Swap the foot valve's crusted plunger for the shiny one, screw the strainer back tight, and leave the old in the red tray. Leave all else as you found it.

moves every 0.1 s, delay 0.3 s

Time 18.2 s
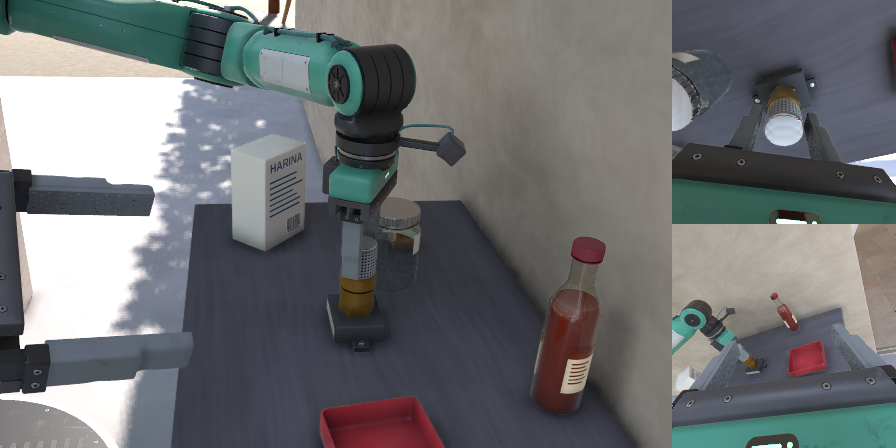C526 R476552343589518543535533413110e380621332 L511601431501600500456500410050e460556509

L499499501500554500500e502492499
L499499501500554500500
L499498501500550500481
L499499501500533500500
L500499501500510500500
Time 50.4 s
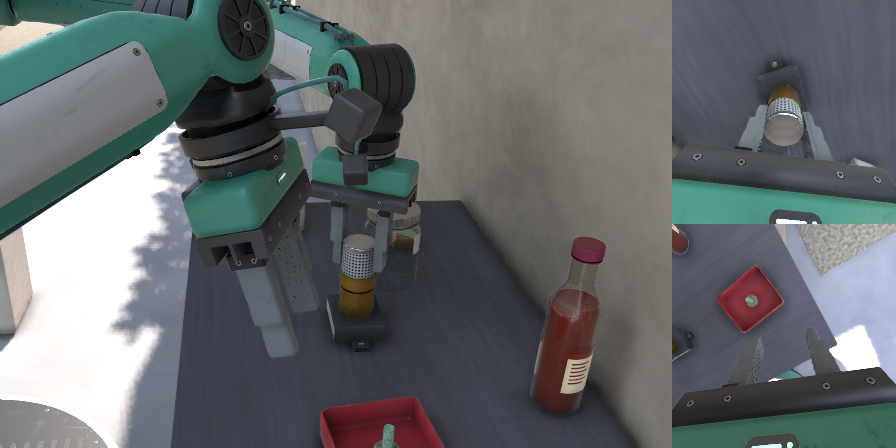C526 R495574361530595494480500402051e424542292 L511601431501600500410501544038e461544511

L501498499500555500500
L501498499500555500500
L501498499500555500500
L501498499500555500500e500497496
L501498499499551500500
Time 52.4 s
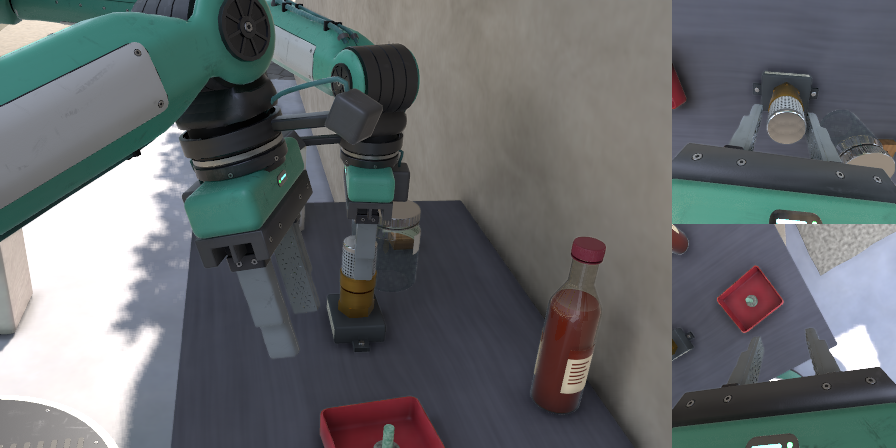C526 R495575361530595494480500402051e424542292 L511600431500600500487500599050e462543510

L499499501501447500500
L499499500500446500500e499502499
L499499501500446500500
L499499501500447500500
L499499500500446500500e499503499
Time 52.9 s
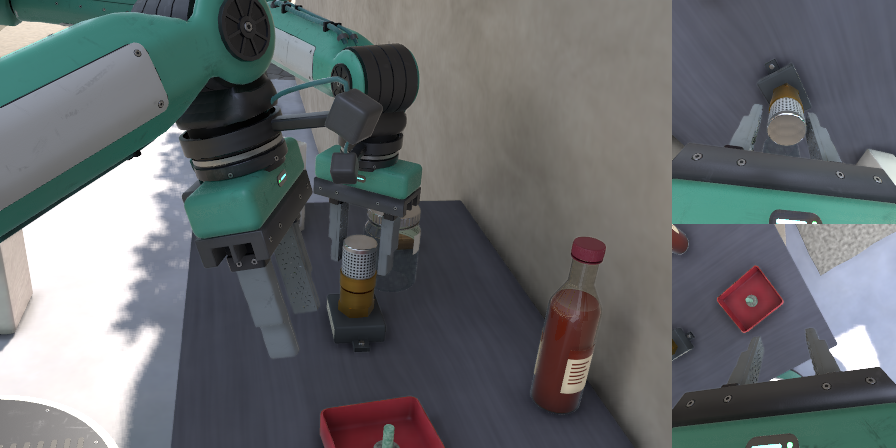C526 R495575361530595494480500402051e424542292 L511600431500600500408500540050e461544510

L499499501500447500500
L499499501500447500500
L499499501500446500500e500502497
L499499500500450500481
L499499500500467500500
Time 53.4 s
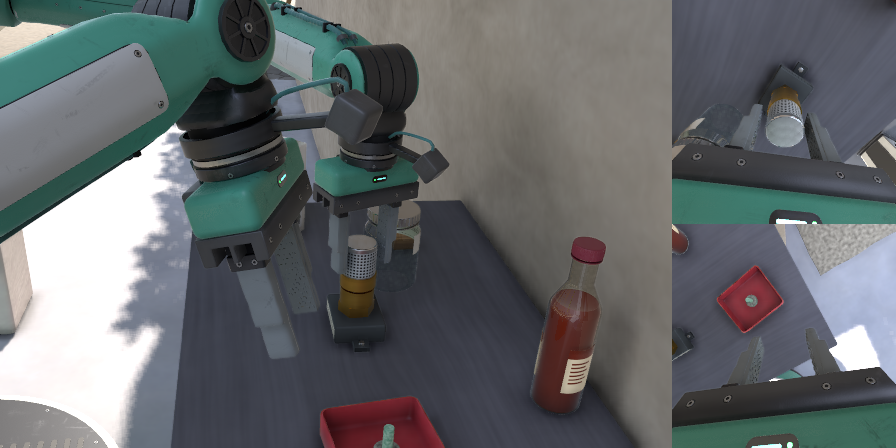C526 R495575361530595494480500402051e424542292 L511600431500600500419500442050e461545511

L498499501500490500500
L498499500500519500500
L498499500500543500500
L498499500500554500500e500497498
L498499501500555500490
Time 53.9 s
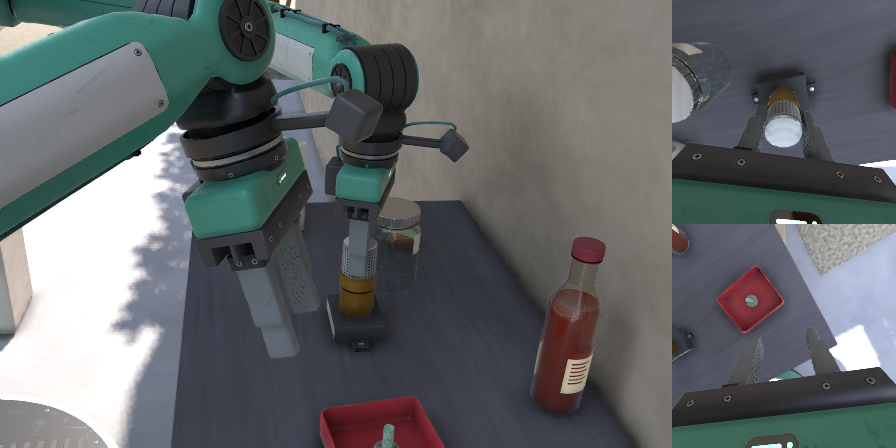C526 R495575361530595494480500402051e424542292 L511600431500600500475500403039e461546511

L499499501500555500500e500496499
L499499502500554500500
L500499502500555500500
L500499502500554500500e500496499
L501499502500554500500
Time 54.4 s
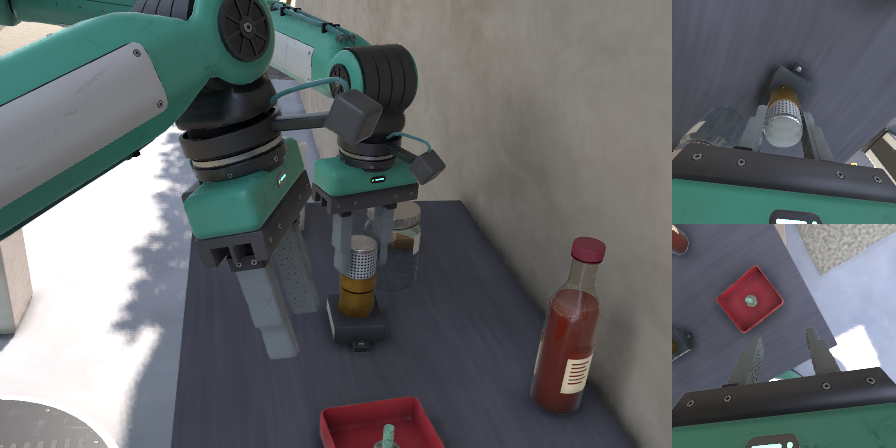C526 R495575361530595494480500402051e424542292 L511600431500600500407500464039e461545510

L502499502500554500500
L502499502500554500500e500497498
L503499501500554500500
L503499501500554500500
L503499501500555500500
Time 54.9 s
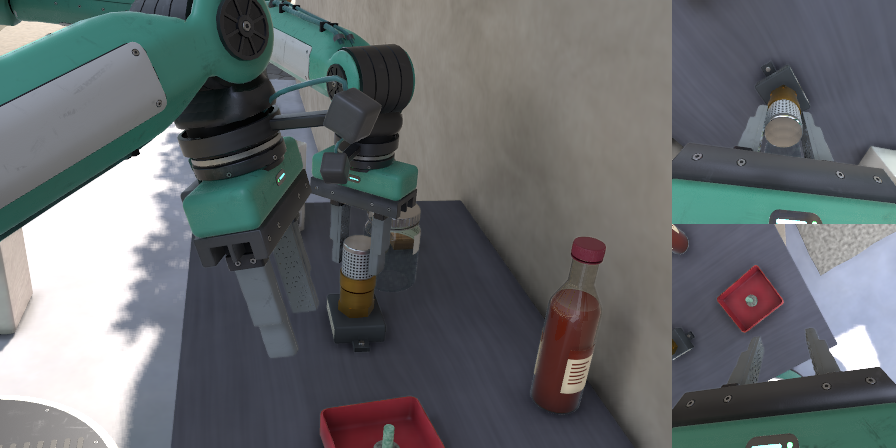C526 R495574361530595494480500402051e424542292 L510601431500600500422500562039e461544511

L504499500500554500500e500496496
L504499500499554500500e501496495
L504499499499554500500e500497497
L504499498499550500500
L503499498499532500500
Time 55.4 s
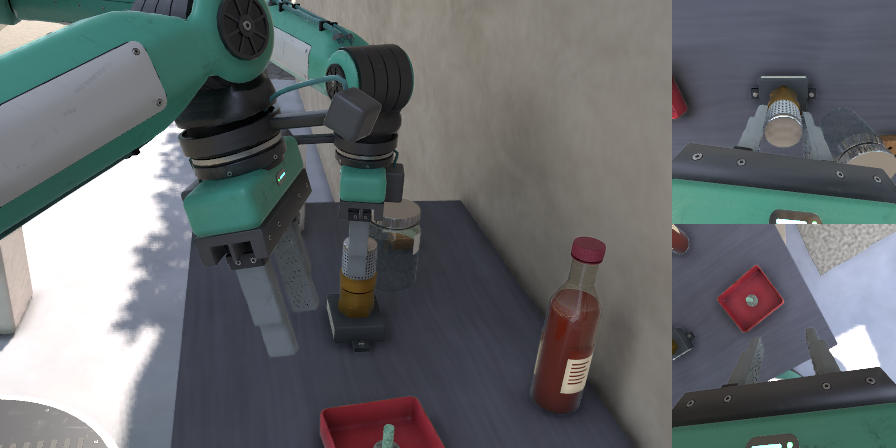C526 R495574361530595494480500402051e424542292 L510601431500600500515500599039e461542511

hold
hold
L503499497499500500500
hold
hold
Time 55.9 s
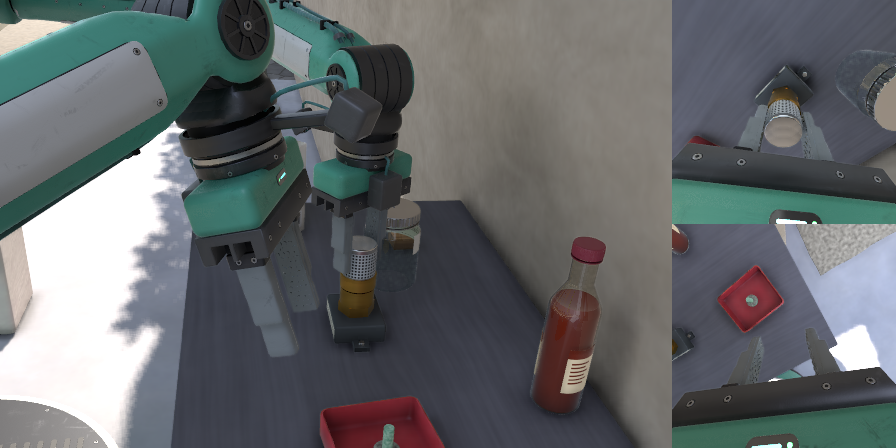C526 R495574361530595494480500402051e424542292 L510601432500600500575500566039e462542511

L503499497499498500512
L503499497499494500500
L502499497499475500500
L499499500500456500500
L498498502500448500500e500499499
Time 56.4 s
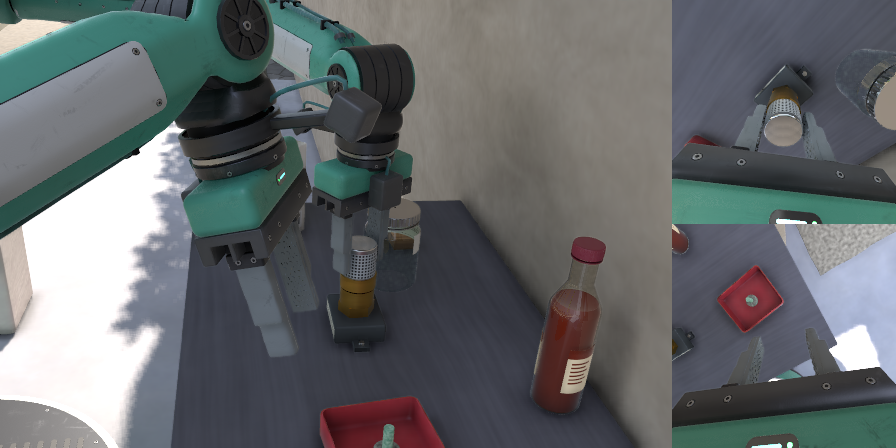C526 R495574361530595494480500402051e424542292 L511601431500600500574500567050e462542511

L498498502500447500500
L499499501500446500500
L499500500500447500500
L499499501500447500500e500501498
L499499501501446500500
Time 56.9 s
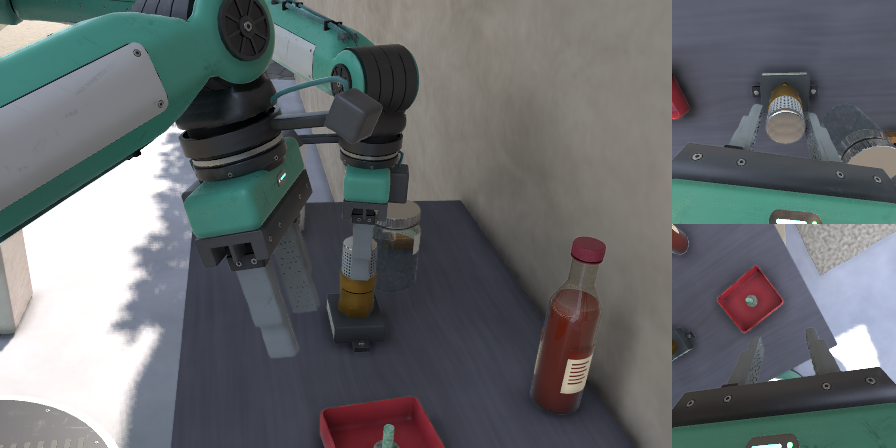C526 R495574361530595494480500402051e424543292 L511601431500600500497500600051e462542511

L499499501501446500500
L499499500500447500500
L499499501500447500500e500502498
L499499501500447500500
L499498501500447499500
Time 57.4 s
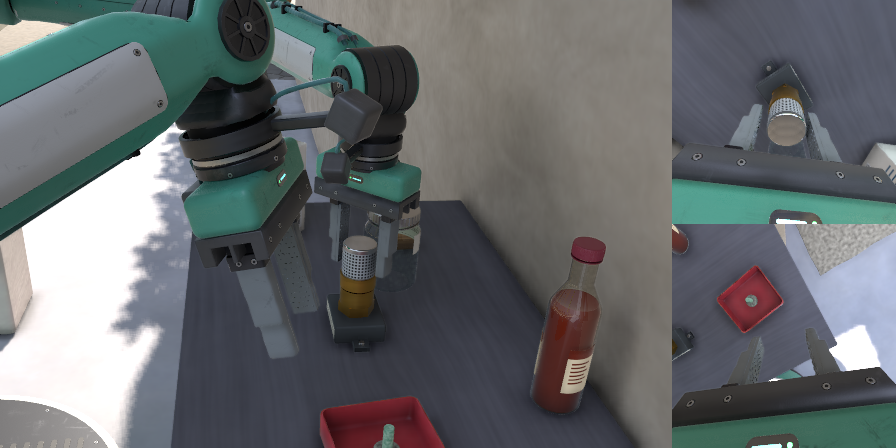C526 R495575361530595494480500402051e424542292 L511601431500600500413500549051e461544510

L498499501500447500500e500502499
L499499501500446500500
L500499500500450500481
L499499500500468500500
L498499501500491500500
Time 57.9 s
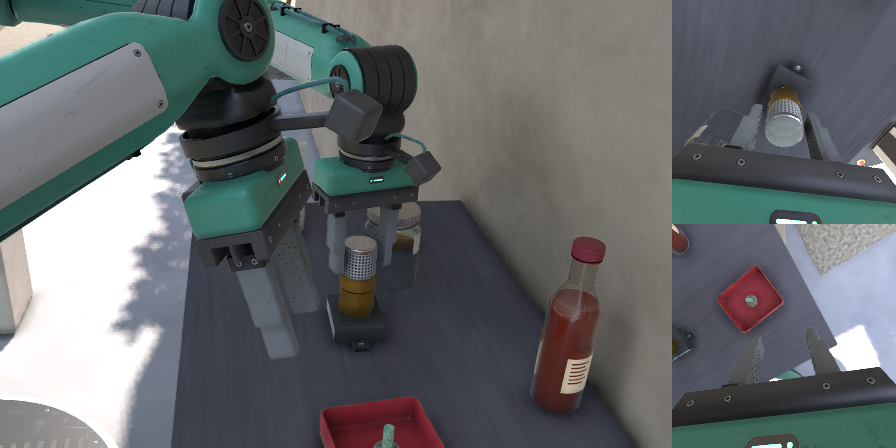C526 R495575361530595494480500402051e424542292 L511601431500600500413500451051e461545511

L499499501500519500500e500498498
L499499501500543500500
L499499501500553500500e500497498
L499499502500555500490
L500499502500555500500
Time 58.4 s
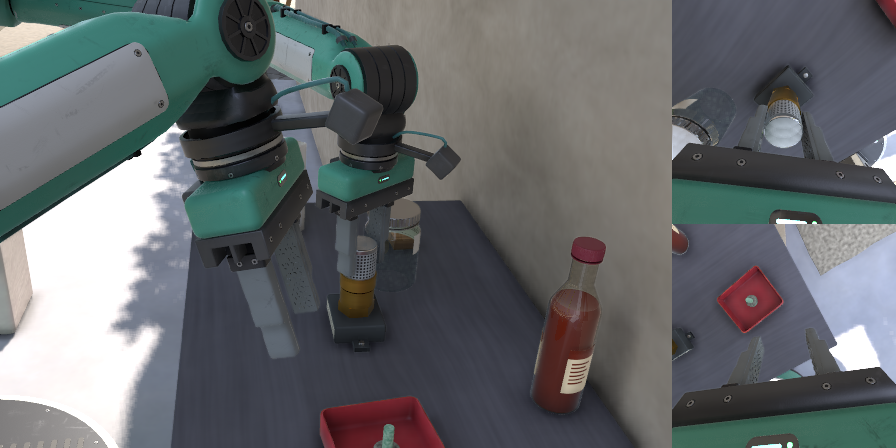C526 R495574361530595494480500402051e424542292 L511601431500600500423500437039e461546511

L500499502500554500500e500496499
L501499502500555500500
L502499502500555500500
L502499502500554500500e500497498
L503499502500554500500
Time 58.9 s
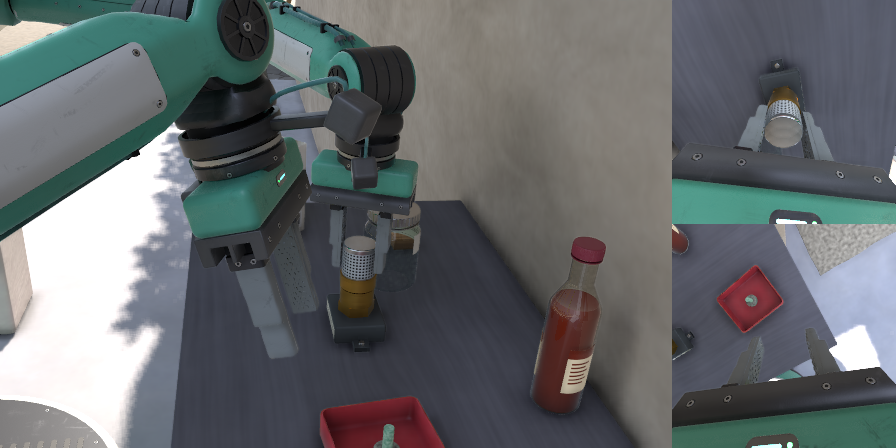C526 R495574361530595494480500402051e424542292 L510601431500600500407500536039e461544511

L503499501500554500500
L503499501500554500500e500497497
L504499500500555500500
L504499500499555500500
L504499499499554499500e500497498
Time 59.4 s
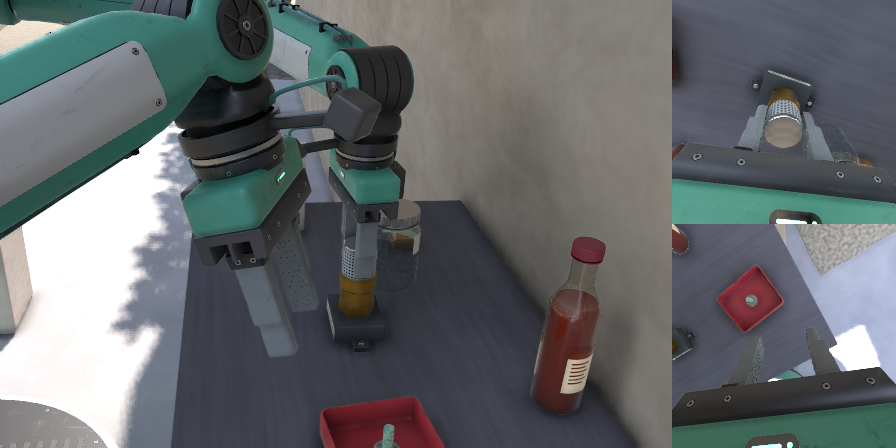C526 R495574361530595494480500402051e424542292 L510601431500600500494500600039e461543511

L504499498499551500500
L503499498499532500500
L503499497499511499500
hold
hold
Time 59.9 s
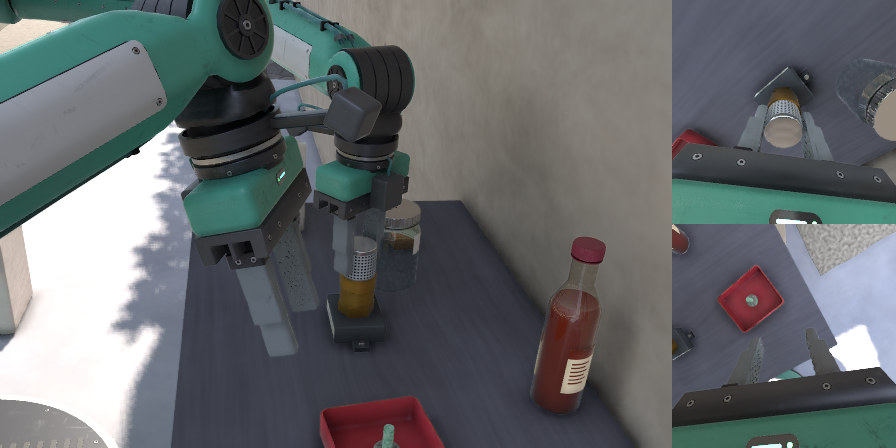C526 R495574361530595494480500402051e424542292 L510601432500600501572500569039e461542511

L503499497499499499512
L503499497499494500500
L503499497499475499500
L499499499500457499500e500501498
L498498501500449500500
L499498502500447500500
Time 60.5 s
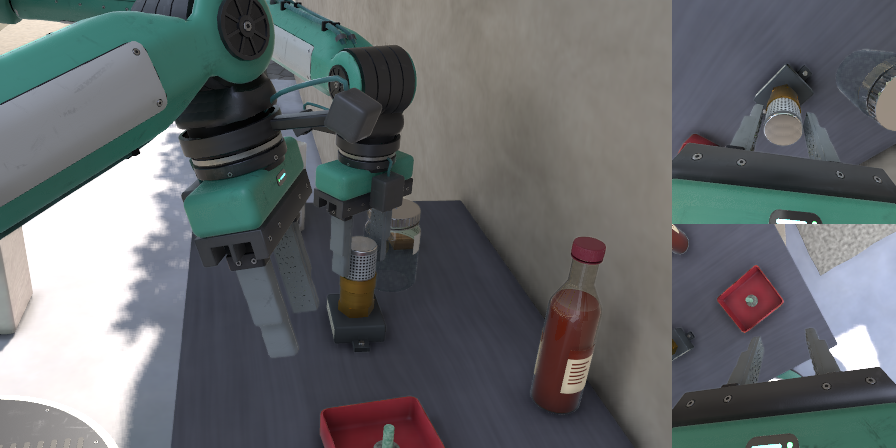C526 R495575361530595494480500402051e424542292 L511601431500600500569500573051e462542510

L499499501500446500500e500502498
L499499501500446499500
L499499501500446499500
L499499501500447500500e500502497
L498499501500447501500
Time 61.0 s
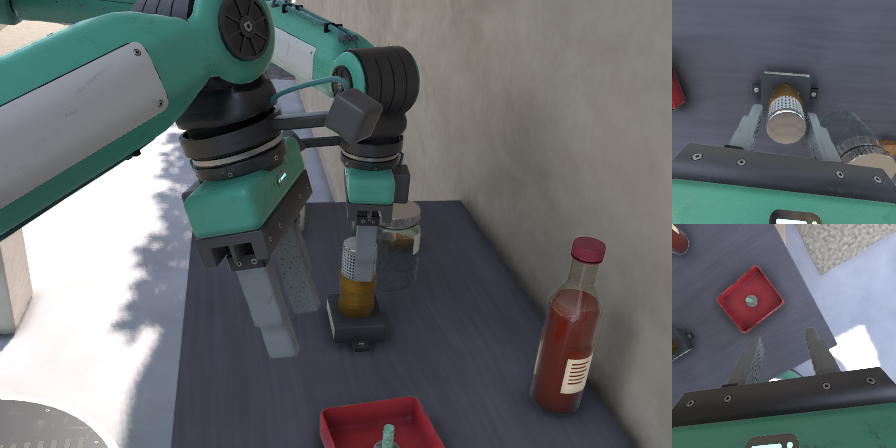C526 R495575361530595494480500402051e424542292 L511601431500600500487500599051e462543510

L498499500500447500500e500502497
L499500501500446500500
L499499501500447500500e500501498
L499499501500447500500
L499498501500447500500
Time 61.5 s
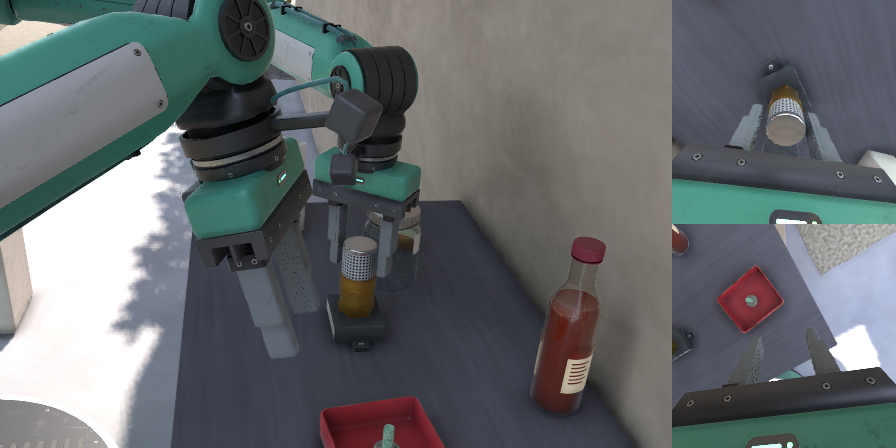C526 R495575361530595494480500402051e424542292 L511601431500600500408500540051e461544511

L499499501500446500500
L499499500500450500481e500501497
L499499500500468500500
L499499501500491500500
L499499501500519500500
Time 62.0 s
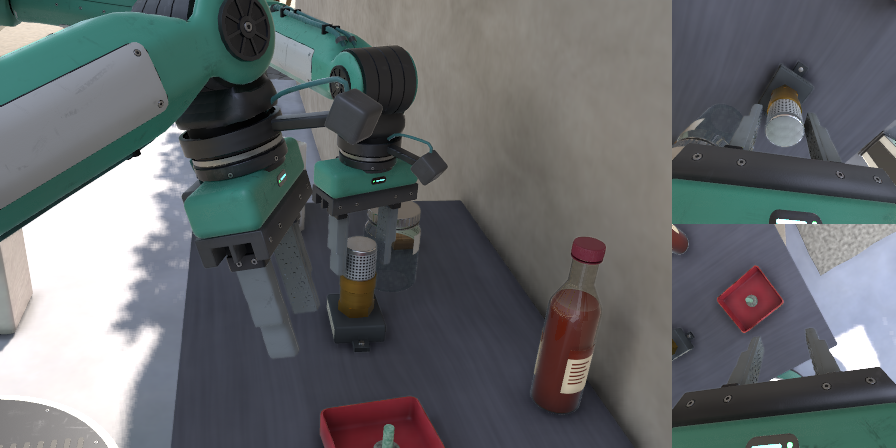C526 R495575361530595494480500402051e424542292 L511601431500600500418500442051e461546511

L499499501500543500500
L499499501500552500500
L500499501500554500490e500496498
L500499501500554500500
L501499501500554500500
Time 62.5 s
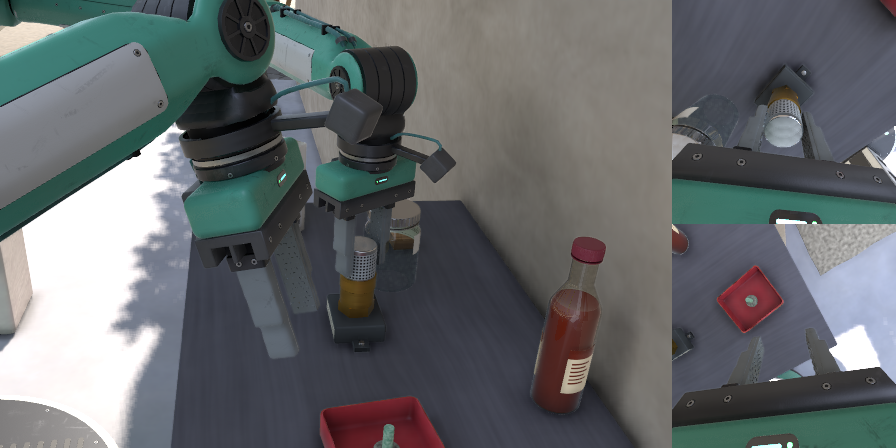C526 R495575361530595494480500402051e424542292 L511601431500600500411500455039e461546511

L501499501500554500500e500496498
L501499501500554500500
L502499501500554500500
L502499501500554500500
L503499501500554500500e500496497
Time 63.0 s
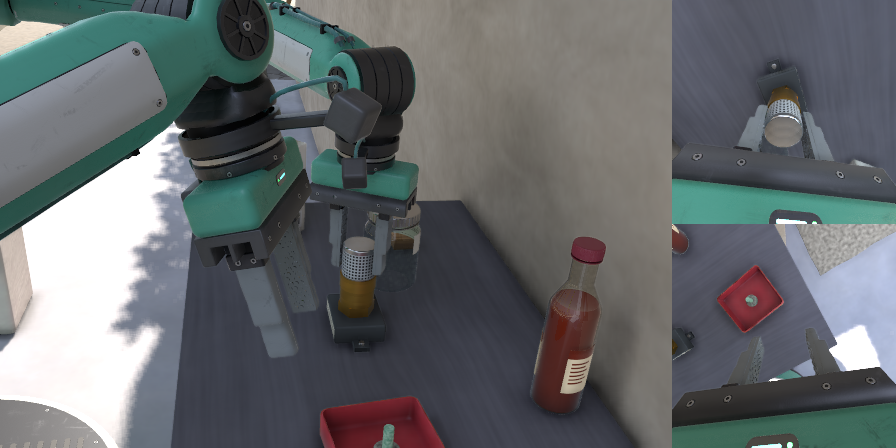C526 R495574361530595494480500402051e424542292 L510601431500600500411500545039e461544511

L503499500500554500500
L503499500499554500500
L503499499499554500500e500498497
L503499499499555500500
L502499499499551500500
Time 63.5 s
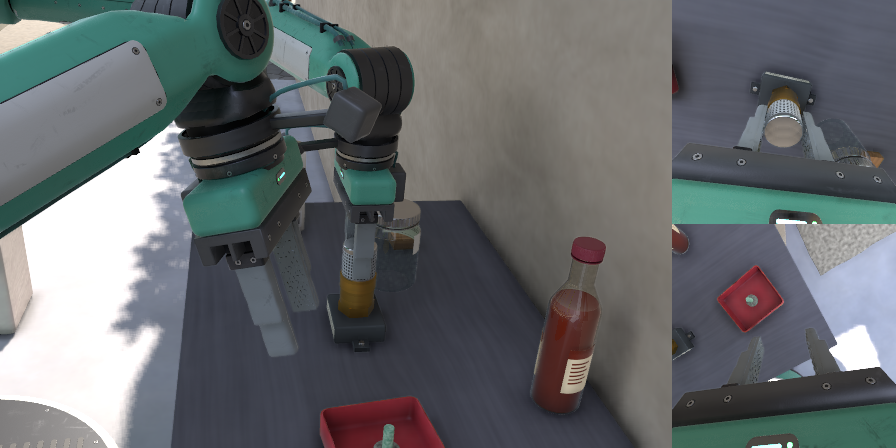C526 R495574361530595494480500402051e424542292 L510601431500600500494500600039e461543511

L500499500499535499500
hold
L499499501500505500500
hold
hold
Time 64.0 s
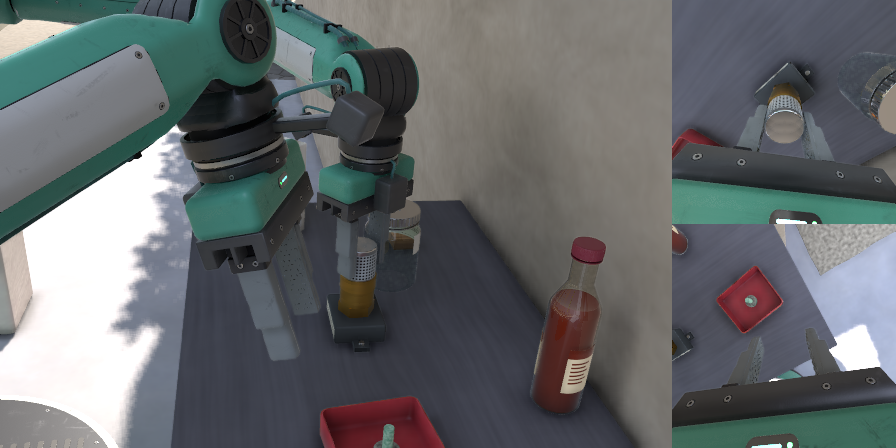C526 R495575361530595494480500402051e424542292 L511601431500600500572500569039e462542510

L499499502500503500540
L499499502500503500540
L498499502500502500537
hold
L499498500
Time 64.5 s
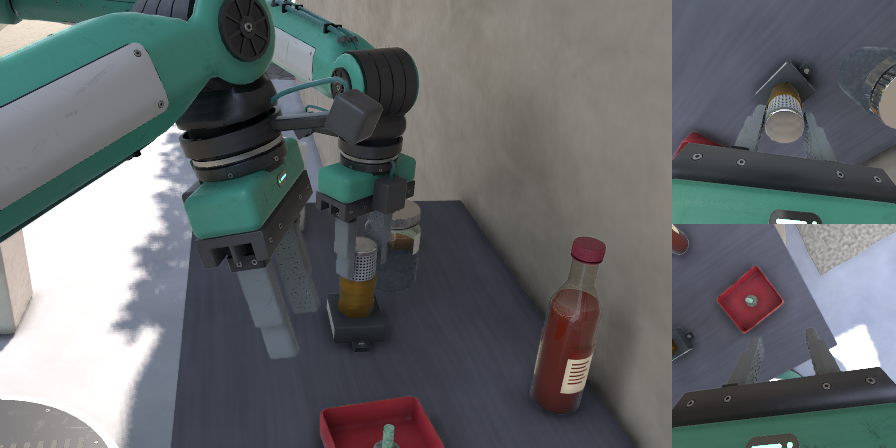C526 R495575361530595494480500402051e424542292 L511601431500600500574500568054e462542510

L499493500
L499487500
L499478501499500499500e501488500
L498471501498499498500e501483504
L494470504497495496500
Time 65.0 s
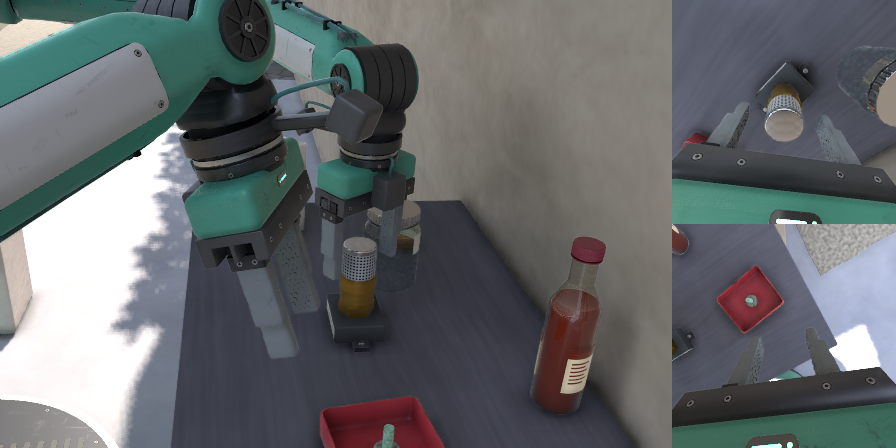C526 R495575361530595494480500402051e424542292 L511600431500600500575500567080e462542510

L488473507495491493500
L479472512494490491500
L470473517494490491500
L468476517494491492500
L471481515495493494500
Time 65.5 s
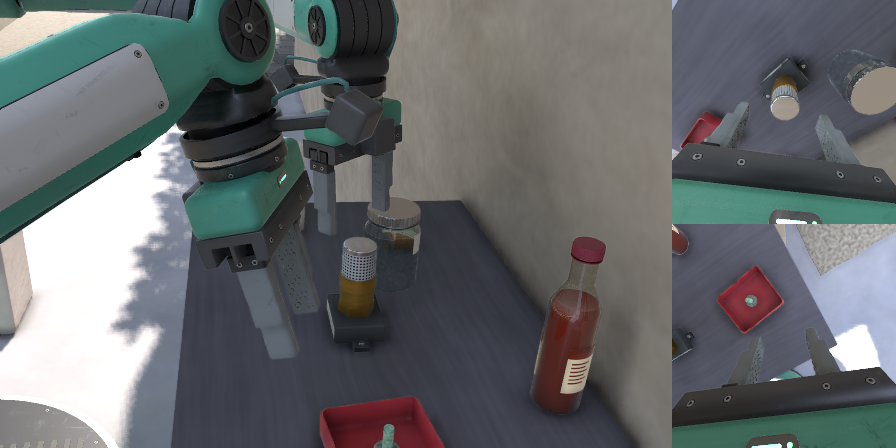C526 R495575361530595494480500402051e424542292 L508585433509599495568498573080e461534518

L480488511497495496500
L488493507498497498500
L494497503
L498499501500499500500
hold
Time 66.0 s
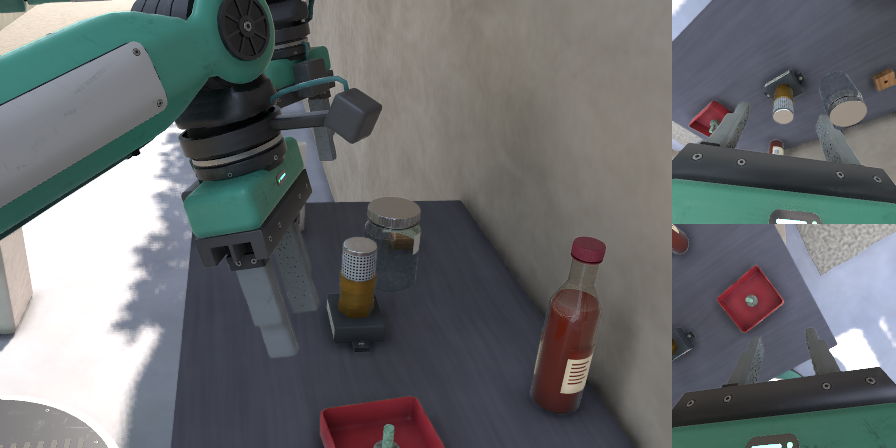C526 R495574361530595494480500402051e424542292 L493575440523597488557496582080e457530536

L499499501
hold
hold
L498499501
L498499502
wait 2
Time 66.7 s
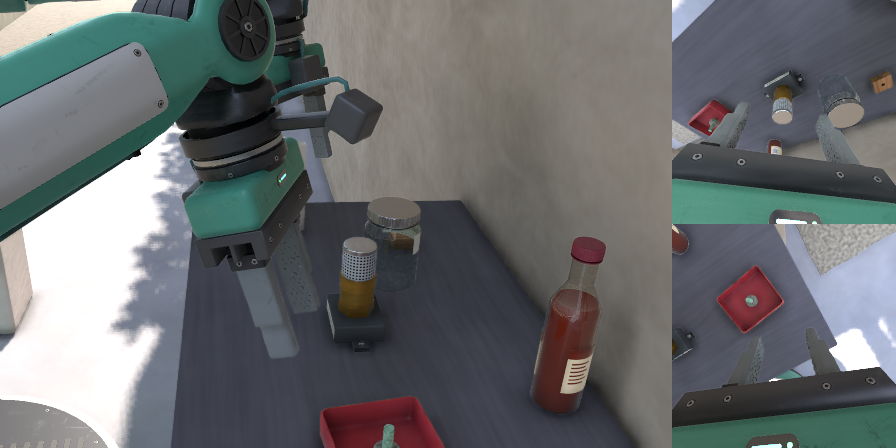C526 R495575361530595494480500402051e424542292 L493575440523597488556497583080e457530537

hold
hold
hold
hold
hold
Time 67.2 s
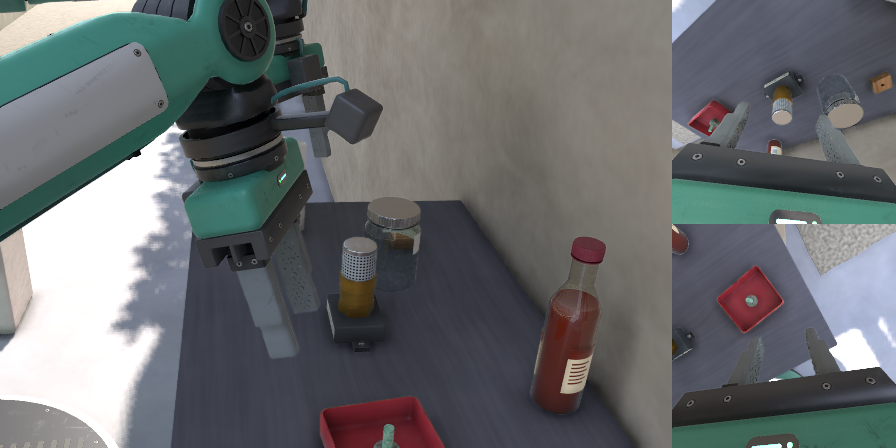C526 R495575361530595494480500402051e424542292 L493575441523597488556497583080e457530537

hold
hold
hold
hold
hold
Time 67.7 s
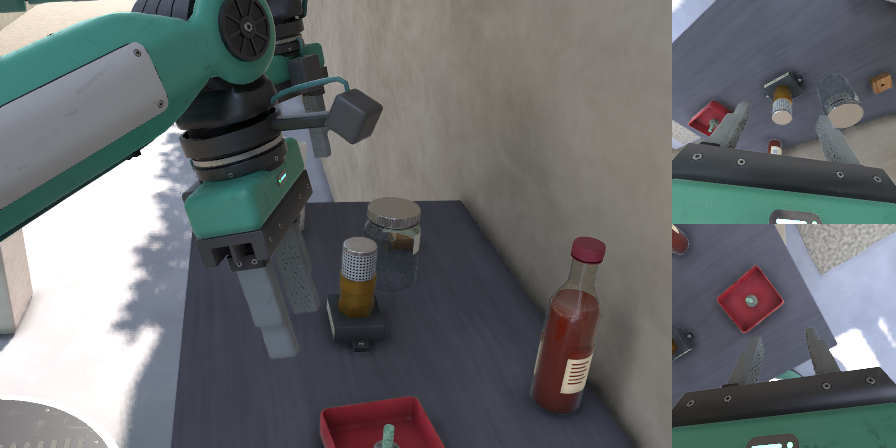C526 R495575361530595494480500402051e424542292 L493575441523597488556497583080e457530537

done
